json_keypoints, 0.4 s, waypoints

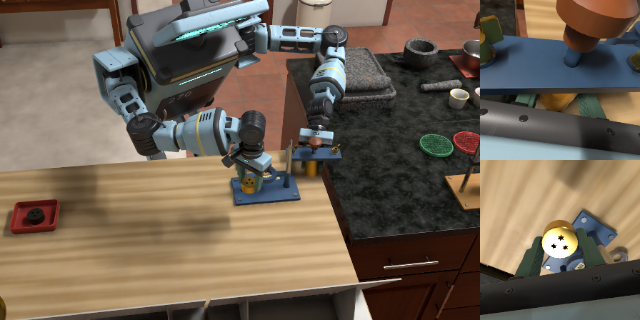R 621 -119 140, 0 0 -100, -96 -29 1, 47. L 596 161 40, 60 -63 -50, -73 -68 -1, 47. Base. Camera 1491 -806 1240, -59 44 -67, 59 81 2
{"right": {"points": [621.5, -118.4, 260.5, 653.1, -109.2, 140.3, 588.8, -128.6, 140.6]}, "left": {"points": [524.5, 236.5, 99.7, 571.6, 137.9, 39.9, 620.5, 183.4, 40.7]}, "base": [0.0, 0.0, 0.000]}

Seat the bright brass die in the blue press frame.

{"right": {"points": [600.6, -35.8, 276.4, 628.3, -28.0, 156.4, 573.2, -44.6, 156.4]}, "left": {"points": [522.8, 237.2, 102.7, 573.7, 141.7, 43.5, 615.4, 180.5, 44.3]}, "base": [0.0, 0.1, 0.000]}
